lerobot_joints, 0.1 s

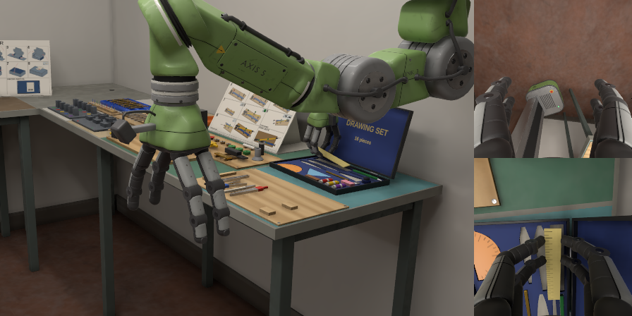R joints 42 7 37 51 141 104 -131, 438 -564 41, 4 -19 -98, -56 -82 14, 22, tips 19 -19 147, 18 19 147, -18 19 147, -18 -19 146. L joints 54 -18 87 46 113 155 -143, 320 530 217, 0 0 -100, 92 -38 0, 126, tips 18 74 147, 18 -74 147, -18 -74 147, -18 74 147. Torso joints 776. Base. Camera -54 1159 495, 40 -88 -26, -91 -42 3
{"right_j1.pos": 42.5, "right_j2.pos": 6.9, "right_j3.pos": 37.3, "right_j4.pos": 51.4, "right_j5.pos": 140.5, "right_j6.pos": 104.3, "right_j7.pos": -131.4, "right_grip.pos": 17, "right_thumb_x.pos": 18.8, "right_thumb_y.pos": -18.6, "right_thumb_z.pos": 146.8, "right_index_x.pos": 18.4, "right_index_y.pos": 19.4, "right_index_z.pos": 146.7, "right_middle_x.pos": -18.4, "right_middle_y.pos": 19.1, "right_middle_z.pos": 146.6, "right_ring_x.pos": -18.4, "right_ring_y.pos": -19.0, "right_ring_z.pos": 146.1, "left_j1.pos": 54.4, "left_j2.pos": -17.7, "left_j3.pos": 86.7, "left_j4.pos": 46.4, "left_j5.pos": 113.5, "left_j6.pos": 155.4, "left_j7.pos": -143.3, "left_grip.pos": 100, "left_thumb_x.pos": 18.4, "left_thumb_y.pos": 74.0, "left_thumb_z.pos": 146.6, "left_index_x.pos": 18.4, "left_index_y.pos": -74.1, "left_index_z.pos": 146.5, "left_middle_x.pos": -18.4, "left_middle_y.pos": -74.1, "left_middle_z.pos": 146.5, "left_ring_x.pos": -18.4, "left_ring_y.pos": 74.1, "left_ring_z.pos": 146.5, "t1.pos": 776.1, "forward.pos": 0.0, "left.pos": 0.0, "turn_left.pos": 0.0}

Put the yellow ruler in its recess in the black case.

{"right_j1.pos": 43.2, "right_j2.pos": 7.5, "right_j3.pos": 36.7, "right_j4.pos": 50.8, "right_j5.pos": 141.0, "right_j6.pos": 103.5, "right_j7.pos": -132.0, "right_grip.pos": 6, "right_thumb_x.pos": 18.8, "right_thumb_y.pos": -13.6, "right_thumb_z.pos": 145.4, "right_index_x.pos": 18.4, "right_index_y.pos": 11.2, "right_index_z.pos": 143.9, "right_middle_x.pos": -18.4, "right_middle_y.pos": 12.2, "right_middle_z.pos": 144.3, "right_ring_x.pos": -18.4, "right_ring_y.pos": -12.7, "right_ring_z.pos": 144.0, "left_j1.pos": 54.4, "left_j2.pos": -17.7, "left_j3.pos": 86.7, "left_j4.pos": 46.4, "left_j5.pos": 113.5, "left_j6.pos": 155.4, "left_j7.pos": -143.3, "left_grip.pos": 100, "left_thumb_x.pos": 18.4, "left_thumb_y.pos": 74.0, "left_thumb_z.pos": 146.6, "left_index_x.pos": 18.4, "left_index_y.pos": -74.1, "left_index_z.pos": 146.5, "left_middle_x.pos": -18.4, "left_middle_y.pos": -74.1, "left_middle_z.pos": 146.5, "left_ring_x.pos": -18.4, "left_ring_y.pos": 74.1, "left_ring_z.pos": 146.5, "t1.pos": 776.1, "forward.pos": 0.0, "left.pos": 0.2, "turn_left.pos": 0.0}
